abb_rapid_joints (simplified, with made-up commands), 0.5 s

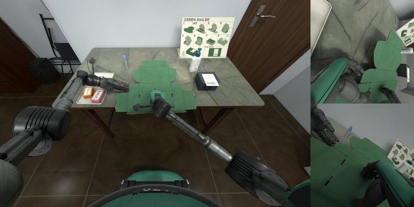R joints 29 17 -51 101 -15 -62 60, 531 16 785, 32 12 -94, 95 3 32, 66, tips 14 6 124, 21 87 125, 4 87 126, -12 88 122, -28 89 109. L joints 57 20 -14 30 83 -81 28, 623 189 828, -24 -96 -13, -71 8 70, 52, tips 15 -13 124, 21 -80 125, 4 -80 125, -12 -81 122, -28 -83 109. Torso joints 238. Base. Head 0 45. Camera 135 0 1282, 61 0 -79, 0 -100 0
T_ROB_R: MoveAbsJ [28.7,16.6,-51.4,101.3,-14.7,-62.2,59.6], v10, fine, tool0;
T_ROB_R: g_MoveTo 66.3;
T_ROB_R: Set_thumb [14.3,6.0,123.8];
T_ROB_R: Set_index [21.0,87.3,125.3];
T_ROB_R: Set_middle [3.8,87.3,125.5];
T_ROB_R: Set_ring [-12.5,87.9,121.8];
T_ROB_R: Set_little [-27.8,89.2,109.2];
T_ROB_L: MoveAbsJ [57.5,20.2,-13.5,29.9,83.0,-80.7,28.5], v10, fine, tool0;
T_ROB_L: g_MoveTo 51.8;
T_ROB_L: Set_thumb [14.7,-13.2,124.3];
T_ROB_L: Set_index [20.6,-79.9,125.5];
T_ROB_L: Set_middle [4.1,-80.0,125.2];
T_ROB_L: Set_ring [-12.4,-81.1,121.7];
T_ROB_L: Set_little [-27.6,-82.8,109.4];
Set_torso [238.1];
Set_base [0.0,0.0,0.0];
Set_head [0.0,45.0];

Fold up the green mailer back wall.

T_ROB_R: MoveAbsJ [26.4,17.2,-52.4,100.8,-21.9,-58.0,63.5], v20, fine, tool0;
T_ROB_R: g_MoveTo 66.1;
T_ROB_R: Set_thumb [16.3,7.1,124.8];
T_ROB_R: Set_index [21.0,87.5,125.2];
T_ROB_R: Set_middle [3.9,88.5,125.9];
T_ROB_R: Set_ring [-12.4,88.2,121.7];
T_ROB_R: Set_little [-27.6,89.1,109.4];
T_ROB_L: MoveAbsJ [58.9,19.8,-13.7,27.0,82.8,-80.6,27.7], v30, fine, tool0;
T_ROB_L: Set_thumb [14.6,-13.1,124.2];
T_ROB_L: Set_index [20.6,-80.1,125.5];
T_ROB_L: Set_middle [4.1,-79.4,125.1];
T_ROB_L: Set_ring [-12.4,-80.4,121.7];
T_ROB_L: Set_little [-27.4,-83.1,108.8];
Set_base [0.1,0.0,0.0];
